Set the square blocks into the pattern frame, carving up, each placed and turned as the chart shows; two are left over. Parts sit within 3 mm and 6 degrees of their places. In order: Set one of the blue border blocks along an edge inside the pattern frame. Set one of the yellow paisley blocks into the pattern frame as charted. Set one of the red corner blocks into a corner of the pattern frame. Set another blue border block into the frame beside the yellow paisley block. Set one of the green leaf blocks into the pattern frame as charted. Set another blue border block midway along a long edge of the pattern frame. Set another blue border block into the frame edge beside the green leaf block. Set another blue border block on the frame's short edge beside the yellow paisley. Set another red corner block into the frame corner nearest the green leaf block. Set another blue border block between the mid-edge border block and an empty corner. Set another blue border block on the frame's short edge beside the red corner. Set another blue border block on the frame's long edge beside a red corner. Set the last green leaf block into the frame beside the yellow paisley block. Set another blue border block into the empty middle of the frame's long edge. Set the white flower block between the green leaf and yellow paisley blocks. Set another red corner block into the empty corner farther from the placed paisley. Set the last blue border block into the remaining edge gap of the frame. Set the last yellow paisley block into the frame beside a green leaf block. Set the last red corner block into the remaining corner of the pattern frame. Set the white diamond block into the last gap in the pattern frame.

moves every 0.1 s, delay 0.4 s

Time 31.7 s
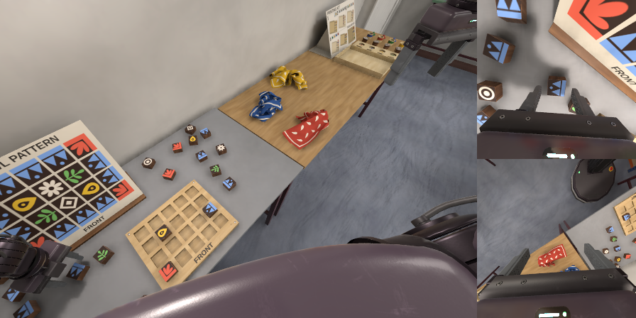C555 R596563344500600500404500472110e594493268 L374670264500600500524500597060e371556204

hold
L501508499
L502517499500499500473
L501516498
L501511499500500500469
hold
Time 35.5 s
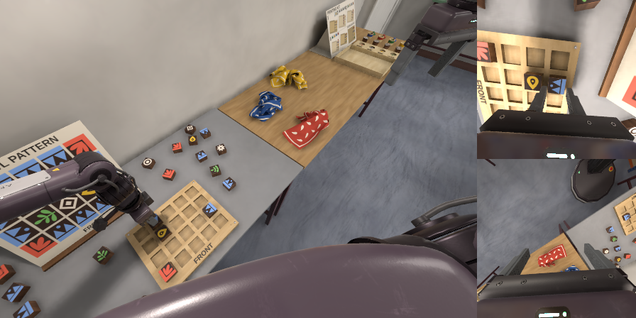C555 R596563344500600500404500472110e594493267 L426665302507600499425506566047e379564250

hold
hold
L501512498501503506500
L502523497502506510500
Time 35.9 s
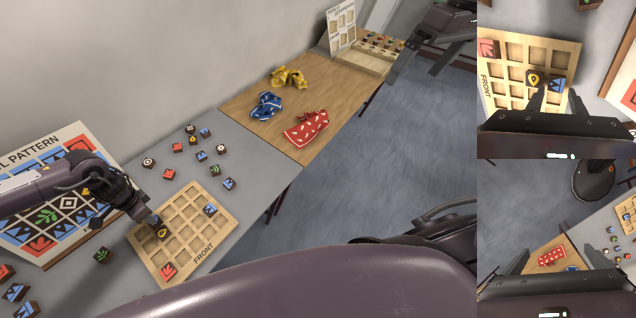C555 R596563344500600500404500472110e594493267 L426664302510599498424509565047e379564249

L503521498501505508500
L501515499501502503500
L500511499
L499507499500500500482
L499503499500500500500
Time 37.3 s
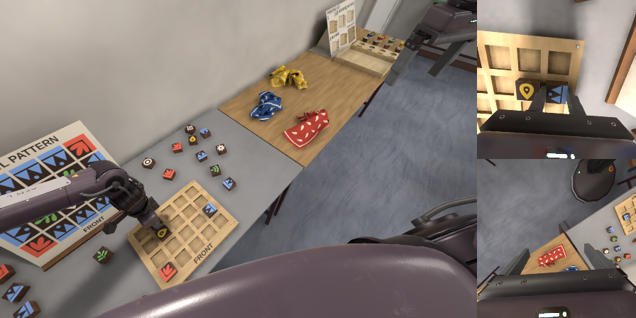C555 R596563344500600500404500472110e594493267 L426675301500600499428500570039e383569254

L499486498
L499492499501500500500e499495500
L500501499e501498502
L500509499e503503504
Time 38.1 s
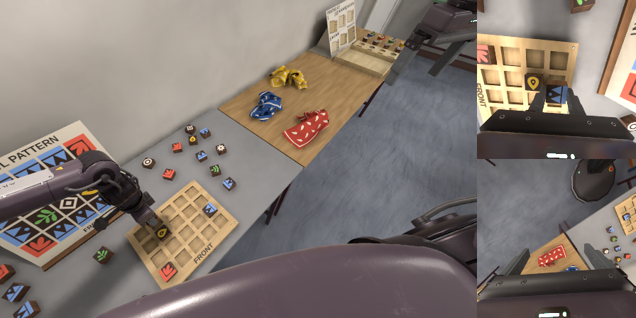C555 R596563344500600500404500472110e594493267 L426666301500600500428500570039e381565253

L498506498500500507500
L497513498499499513500
L501513499499500509500
L505510500
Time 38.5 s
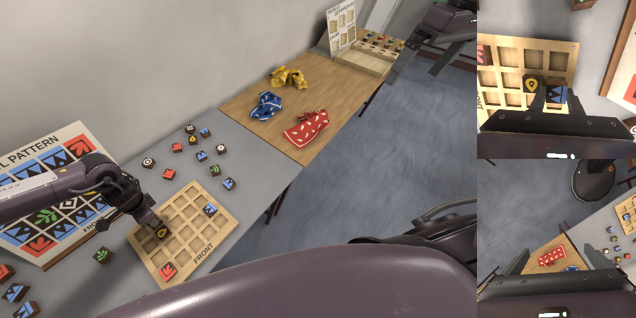C555 R596563344500600500404500472110e594493267 L426667301500600500428500570039e381565253

L502508499501500496500
L498506498501500491510
L498504498501500491503
L498503499500500494507
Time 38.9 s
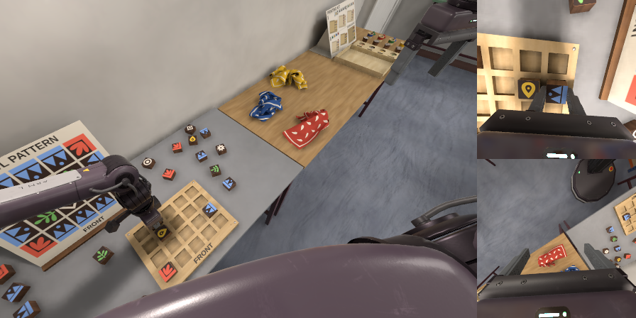C555 R596563344500600500404500472110e594493267 L426672301488599499429492570039e385567258

hold
L500499500
L500490499
L499482498
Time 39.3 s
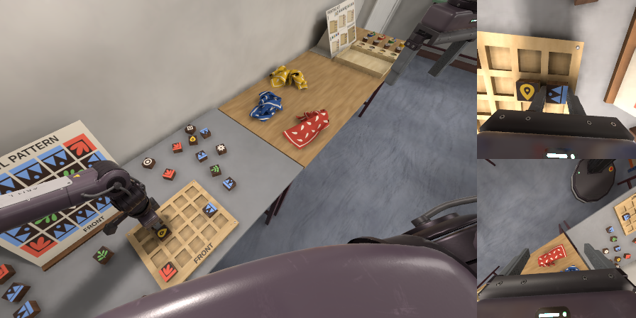C555 R596563344500600500404500472110e595493268 L426675301499600500428499570049e383569254

L494481494500499500500
L487485489500497500514
L475491480500495500500
L464494473500493499500e483489465
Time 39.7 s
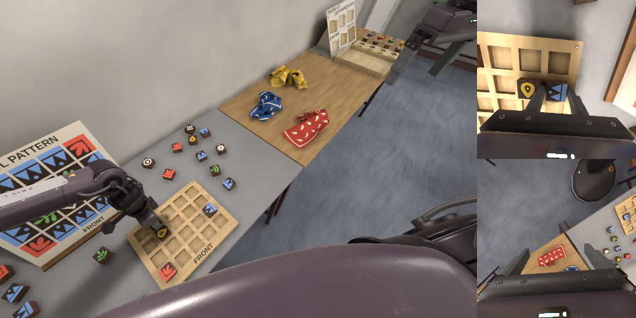C555 R596563344500600500404500472110e594493267 L426672301500600500428500569046e382568253

L455497466500491499500
L450499463500490500500
L452502463500491500500
L459503468500492500500
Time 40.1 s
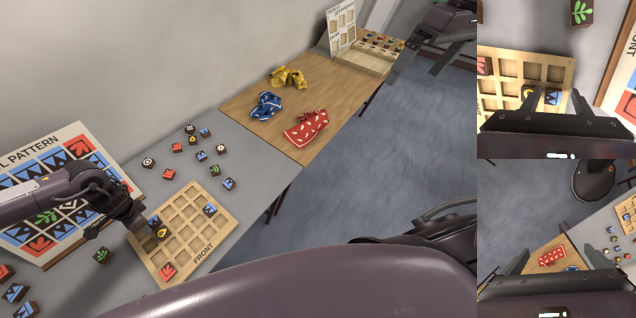C555 R596563344500600500404500472110e594493267 L418667295500600500424500565060e377565246

L470507477500494501500
L481510486500496501500
L491507493
hold
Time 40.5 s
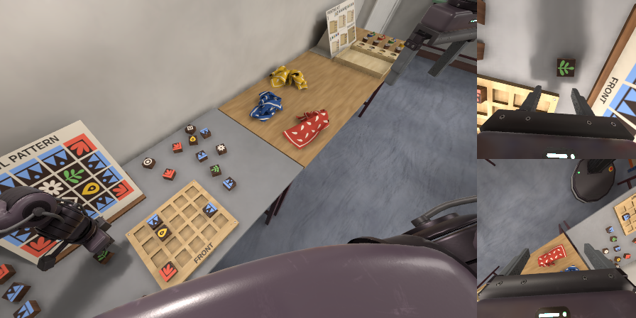C555 R596563344500600500404500472110e595493268 L397667280500600500416500554060e371560225

hold
hold
hold
L500500499
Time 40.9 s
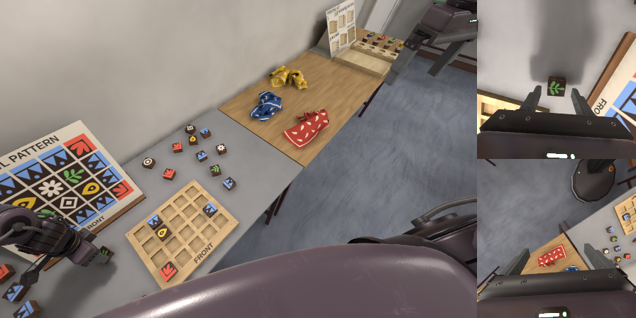C555 R596563344500600500404500472110e594493268 L390670275500600500413500550060e370559216

L500505499
L501513499
L501516500500500500473
L500513500
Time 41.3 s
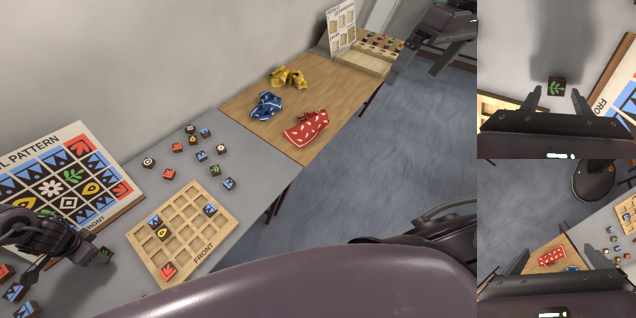C555 R596563344500600500404500472110e594493268 L390670275500600500413500550060e370559217

L501508499501500500469
hold
L500500499
hold
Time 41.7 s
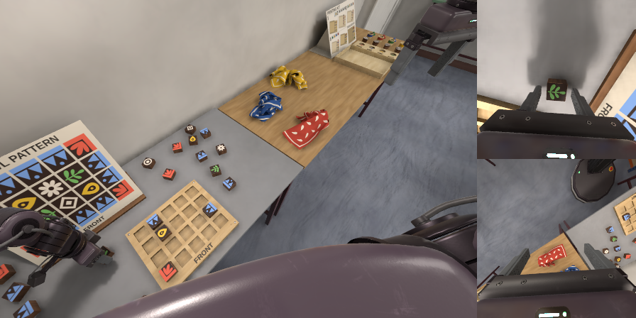C555 R596563344500600500404500472110e594493268 L390676275500600500413500550060e370561219

L500494499
L500485499
L503478501500503500500
L509475504500507500500e499491501
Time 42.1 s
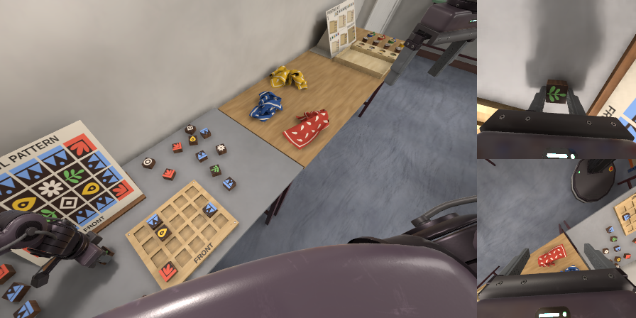C555 R596563344500600500404500472110e594493268 L390677275500600500413499550039e371562219

L519477510500514500500
L531484517499524500500
L541491522499533500500
L549496528500539500500
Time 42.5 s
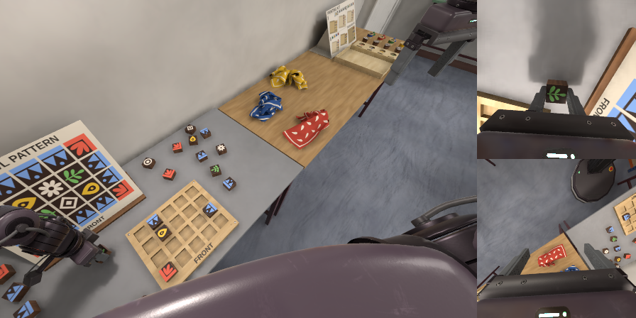C555 R596563344500600500404500472110e595493268 L392669276500600501416499554039e370559217

L552499529500542500500e513506554
L553500529500542500500e519504557
L553499529500542500500e524503556
L554499528500542499500e529502554
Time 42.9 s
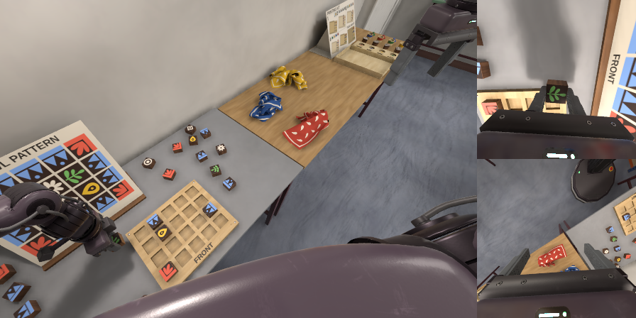C555 R596563344500600500404500472110e595493268 L406664284500600500443500582039e371560226

L551500527500541499500
L548500526501539500500
L541502523501533500500
L533505518501526499500
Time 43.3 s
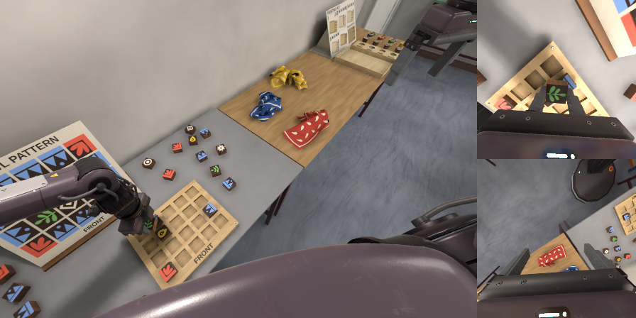C555 R596563344500600500404500472110e594493267 L432665299500600499513501599039e382562256

L523506512500519499500
L514505507500512500500
L507503503501506500500
hold
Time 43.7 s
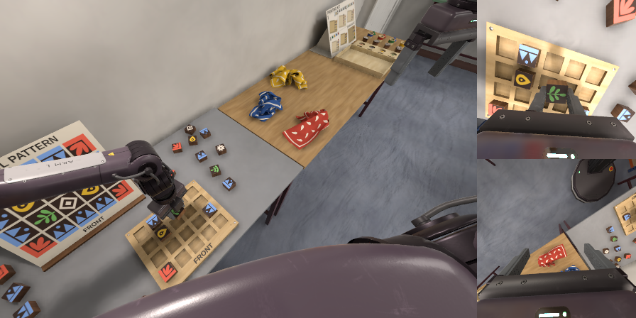C555 R596563344500600500404500472110e594493267 L451666309500600500560500580039e396563272

hold
L499499499500500500500
hold
hold
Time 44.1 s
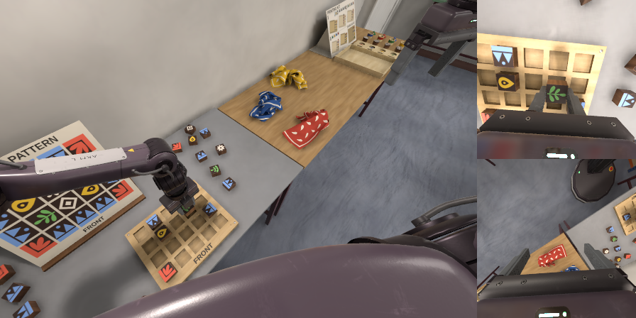C555 R596563344500600500404500472110e594493267 L455667311500600500569500572039e400564275

L497506499500500507500
L496512499499500512500
L501512499500500509500
L505510499
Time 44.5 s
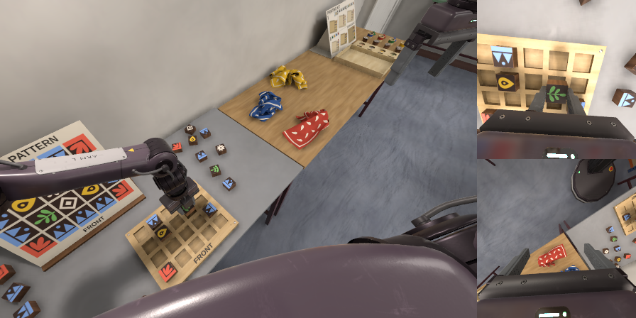C555 R596563344500600500404500472110e594493267 L455667312500600500569500572039e400564275

L502508498500500496500
L498506499500500490510
L498504499501500490503e486501491
L498503499501500494507
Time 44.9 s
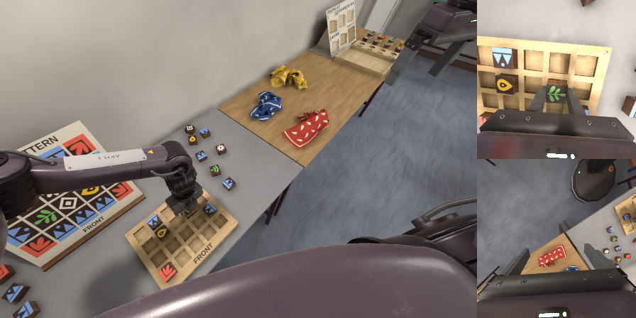C555 R596563344500600500404500472110e594493267 L455673311488599500569509572039e408566279

hold
L500498499
L500490499
L498482497
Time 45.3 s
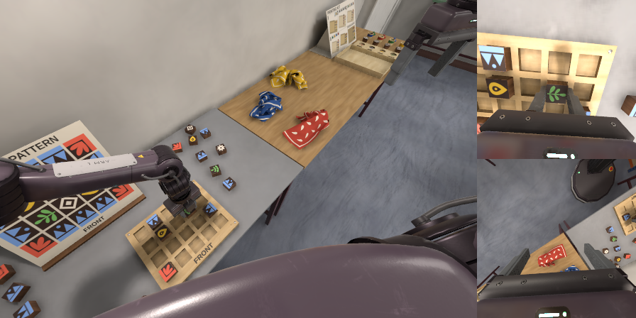C555 R596563344500600500404500472110e595493267 L455675312499600500570501572046e404567277

L495482492
L490486486500501500511
L482491473500503500500
L475494462500505500500
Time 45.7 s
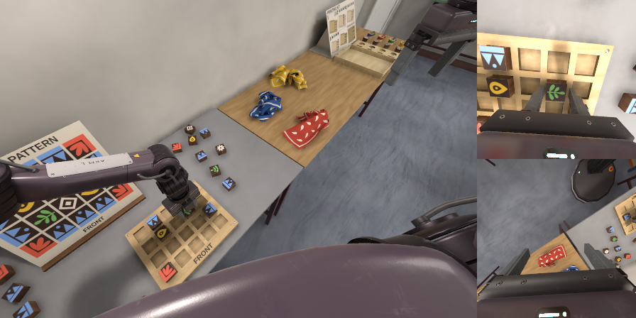C555 R596563344500600500404499472110e594493267 L455671311500600500570500572049e401565275

L469497452500506500500
L464499445500506500500e464490458
L463500443499507500500
L464500444499507500500
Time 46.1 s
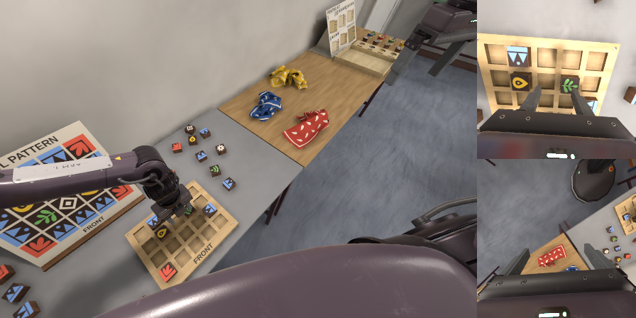C555 R596563344500600500404500472110e594493267 L448667301500600500573500569060e391562267

L464500444500506500500
L464500444500506500500e477499422
L464500444500507500500e486501411
L462500443500507500500e498494408
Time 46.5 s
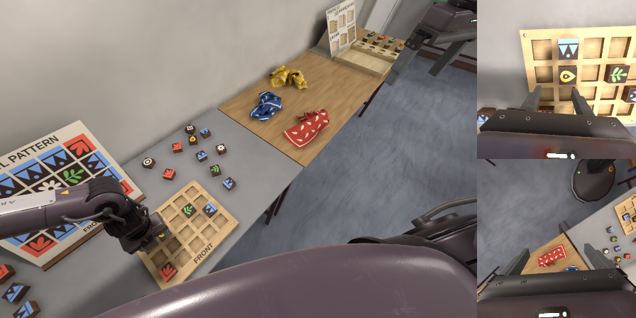C555 R596563344500600500404500472110e594493267 L432666277500600500579500561060e376558246

L462500443500506500500
L463500444500506500500
L464500443499507500500
L464500444500507500500
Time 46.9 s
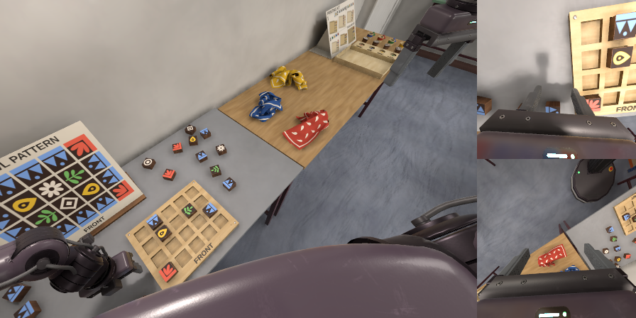C555 R596563344500600500404500472110e595493268 L418667256500600500584500554060e370558218

L466501449500506501500
L471503455500506501500
L479507467500505500500
L486510478e507498493
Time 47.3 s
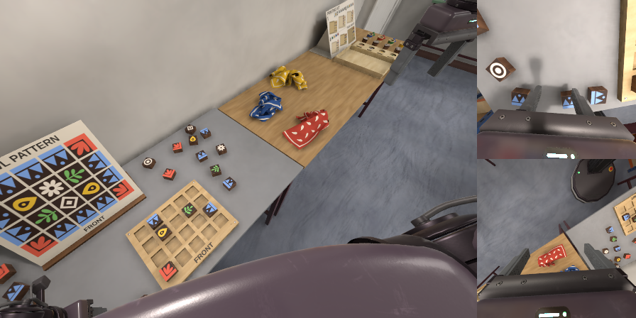C554 R596563344500600500404500472110e594493269 L400667229501600500590499544060e383549173

L493507489
hold
hold
hold
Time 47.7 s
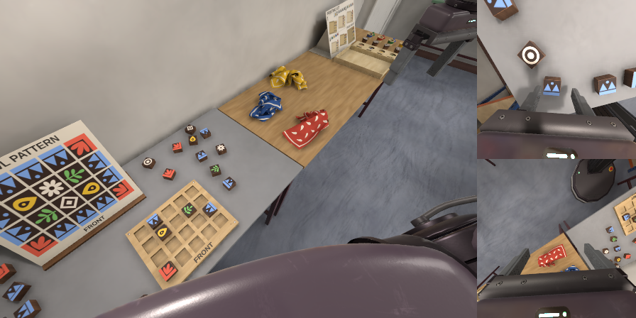C554 R596563345500600500404500472110e594493269 L389670214501600500592499538060e391543165

hold
hold
L501501501
hold
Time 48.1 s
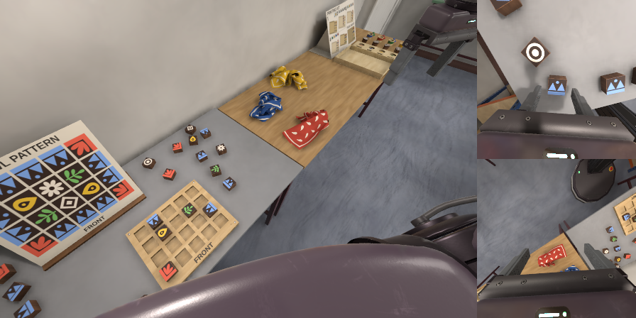C554 R596563345500600500404500472110e594493269 L389670213500600500592500538060e391543164

L501500500
L501499499
hold
L500501499
L500509499
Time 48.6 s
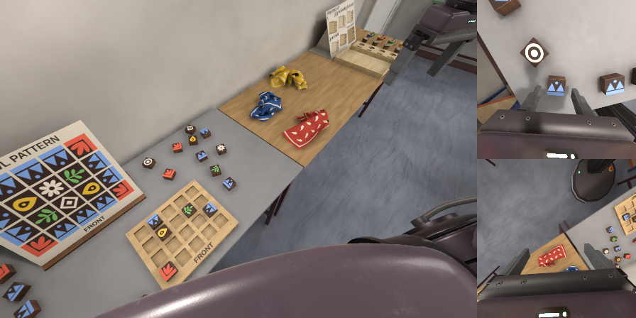C554 R596563345500600500404500472110e594493269 L389671213500600500592500538060e391544164

L500516500500500500473e486505515
L500515500e485503517
L500511499500501500469e489501513
hold
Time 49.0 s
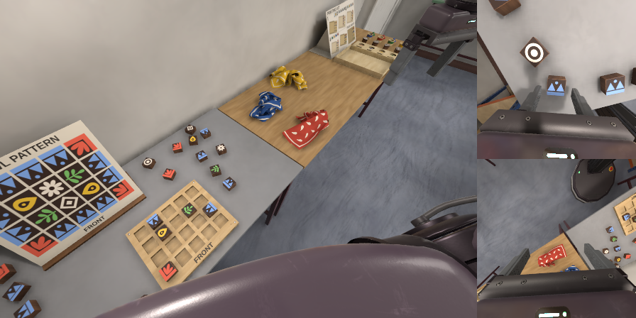C554 R596563345500600500404500472110e594493269 L389672213500600500592500539060e390544166

L501501499
hold
L501498499
L500490500
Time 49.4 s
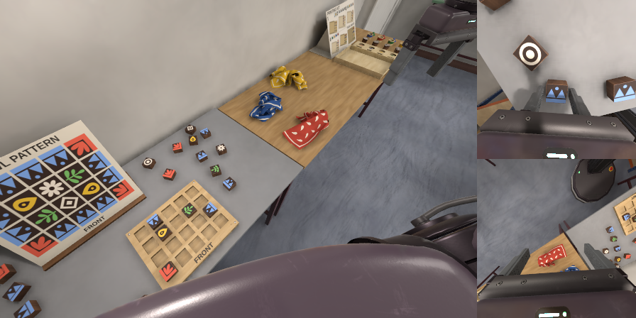C555 R596563345500600500404500472110e595493268 L389678213501600500593500538039e385545171

L501481501
L505476504500499500500
L510475511500498500500
L518481522500496500500e498504502
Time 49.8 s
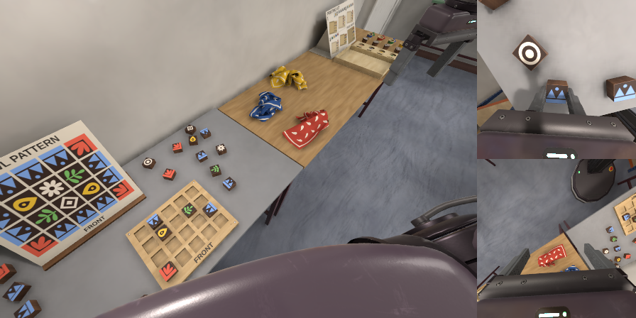C554 R596563345500600500404500472110e594493269 L389676214500600500593500538039e386544170

L526488532500495500500e487513513
L533494541500494500500e474521530
L538499545500493500500
L541500546500493500500
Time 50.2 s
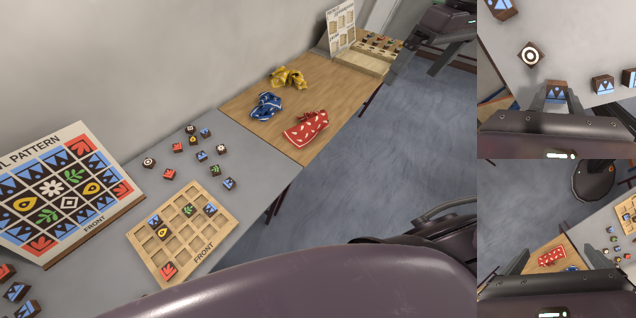C554 R596563345500600500404500472110e594493269 L392667217500600500592500540039e389541167

L543499545500493500500
L545499543500493500500
L546500542500493500500
L547500542500493500500e502521593
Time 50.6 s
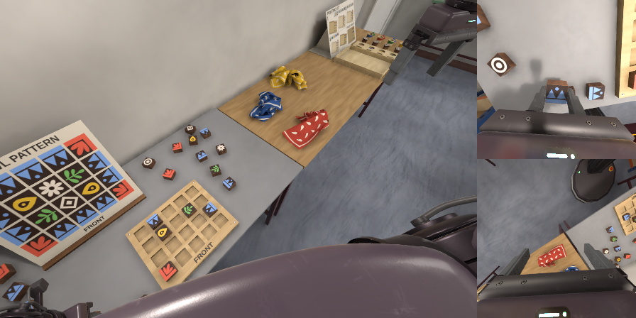C554 R596563345500600500404500472110e594493269 L410665238500600500587500550039e376552187

L549499540500492500500e515518591
L549499539500492500500e525516583
L549500537501493500500
L548500534501493499500
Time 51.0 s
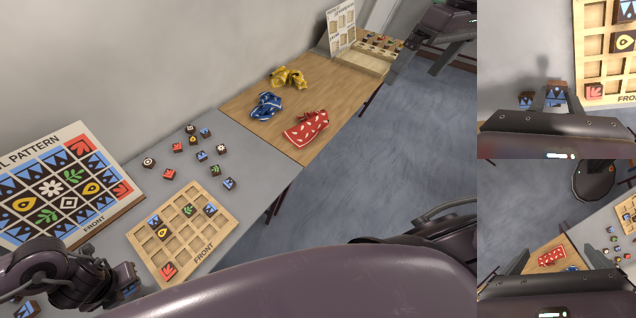C555 R596563344500600500404500472110e594493268 L430665257500600500581500558039e371562225

L545501529500494499500
L537504523500495500500
L528506517501496500500
L518506511
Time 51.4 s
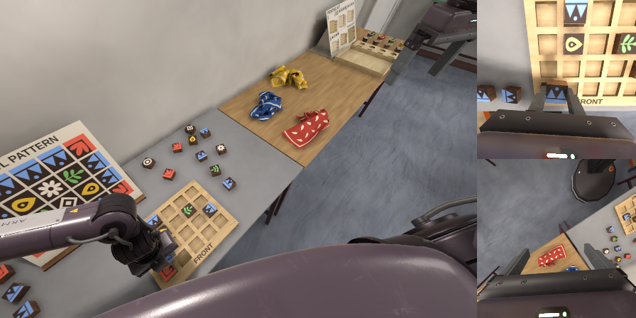C555 R596563344500600500404500472110e594493267 L451665273500600500574500567039e384569256

L510504506500499499500
L504502502500499499500
hold
hold
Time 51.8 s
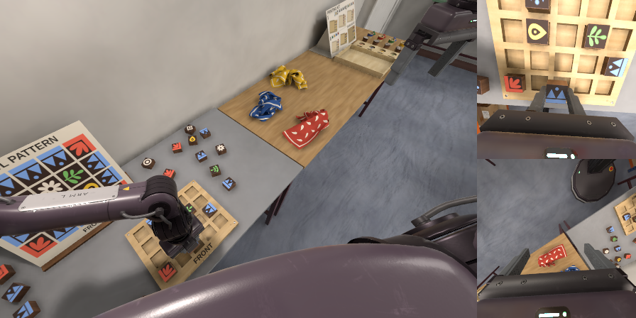C555 R596563344500600500404500472110e594493267 L464667282500600500570500571039e396574268

hold
hold
hold
L498499498
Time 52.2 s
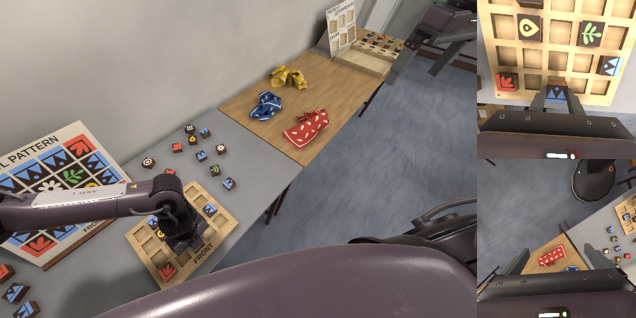C555 R596563344500600500404500472110e594493267 L466668283501600500570500572039e397574269

hold
hold
L499500499
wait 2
L498506498500500507500e518495517
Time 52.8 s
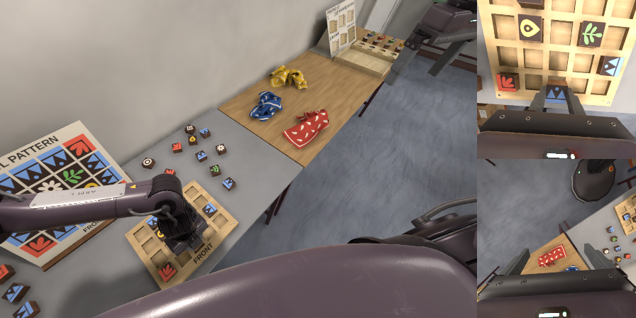C555 R596563344500600500404500472110e594493267 L465667283500600500570500572039e397574269

L497512499500500513500e534493529
L501512500500500510500e530496523
L505510500500500503500e514497511
L502507499501500495500
L498505499501500490510
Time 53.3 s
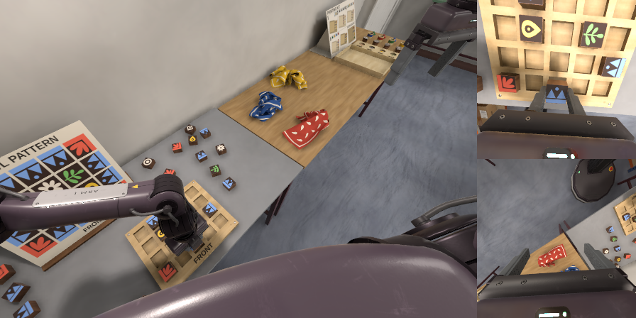C555 R596563344500600500404500472110e594493268 L465669283496600500570503572039e400574272

L497505499501500491503
L498503499500500494507
L499501499500500497500
L500498499
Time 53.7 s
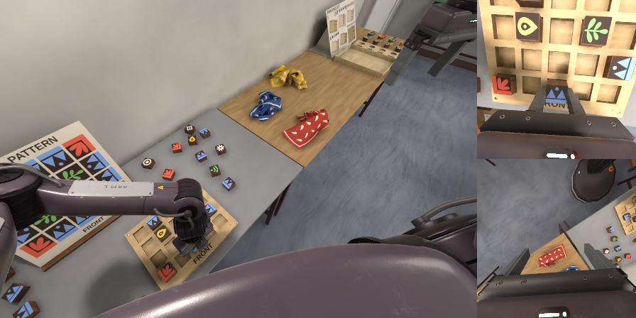C555 R596563344500600500404499472110e593493267 L465674282490600499570507571039e405572276

L500491499
L498483499
L492482496
L484486492500499500514
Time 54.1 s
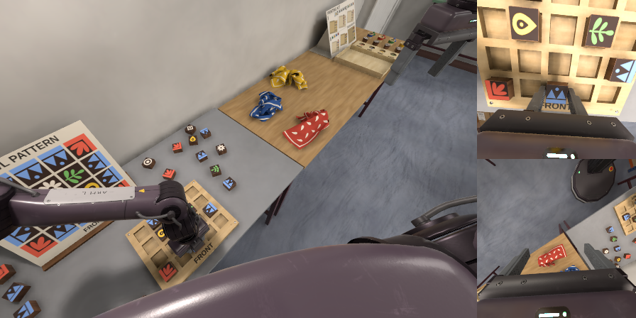C555 R596563344500600500404500472110e594493267 L465675283500600500570500571045e399572272

L470490487
L456494482500499500500
L445497477
L439499475500498500500e460483440
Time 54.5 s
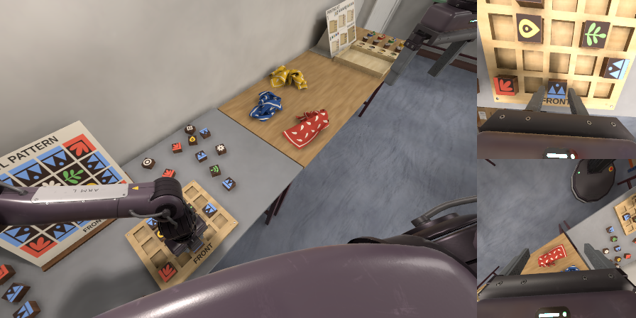C555 R596563344500600500404500472110e594493267 L463669282500600500570500572053e395568269

L436500474e466482432
L436500474500498500500e473484425
L437500473500498500500
L437500473500498500500
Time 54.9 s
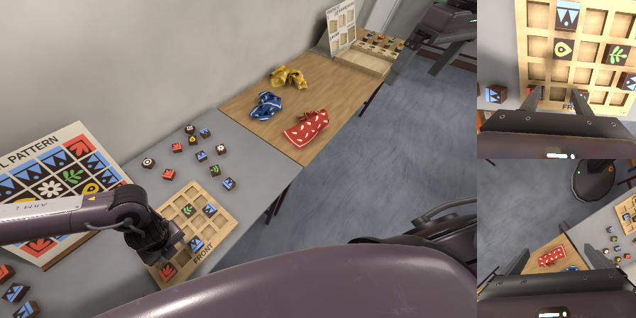C555 R596563344500600500404500472110e594493267 L446667275500600500569500573060e382564255

L436500474
L435499474500499501500
L435499474500498501500
L436500474
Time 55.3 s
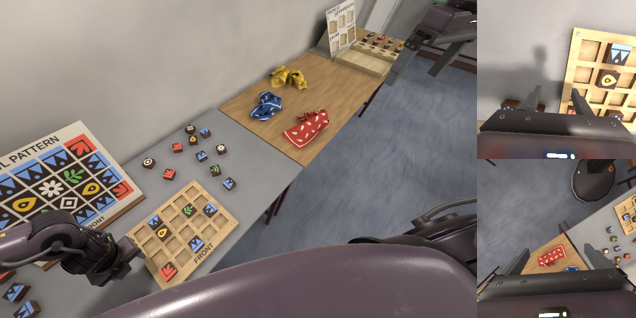C555 R596563344500600500404500472110e595493268 L415667263500600500566500575060e370557214

L437500474500498500500
L438500475
L442501476500499501500
L449503479500499501500
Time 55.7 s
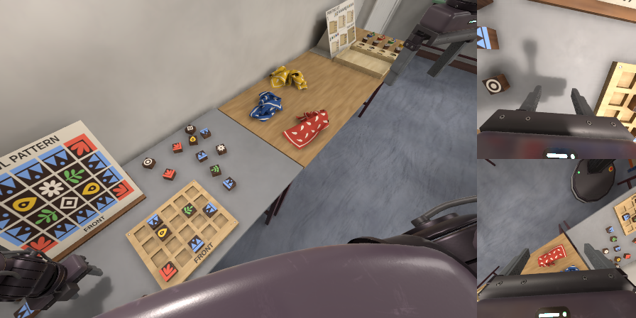C554 R596563344500600500404500472110e594493268 L386667253500600500564500577060e374554191

L463507485
L478510491499499500500
L490506496
L498501498500500501500
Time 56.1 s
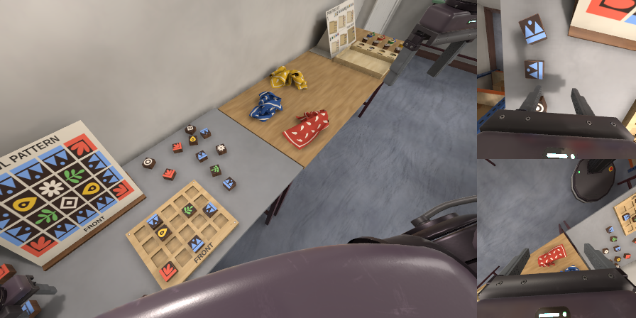C554 R596563344500600500404500472110e595493268 L362667243501600500563499578060e376553185

hold
hold
hold
hold
